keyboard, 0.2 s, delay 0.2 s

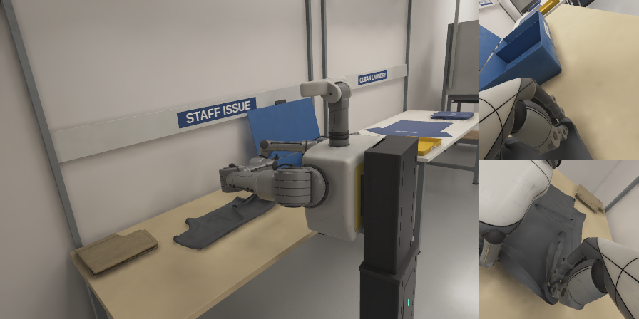R 38 681 1658, 4 100 3, -81 5 -58, 0, tips 18 48 132, 25 60 135, 7 59 135, -11 54 131. L 120 700 1543, -3 100 -3, -69 -5 -72, 0, tips 18 -46 131, 25 -61 134, 6 -63 135, -11 -59 132. Base. Camera 1549, -3 29 96, 99 11 0

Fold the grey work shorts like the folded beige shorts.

R> a8 r22 s8 q1 j1 L> a7 r21 s7 thumb 1 0 1
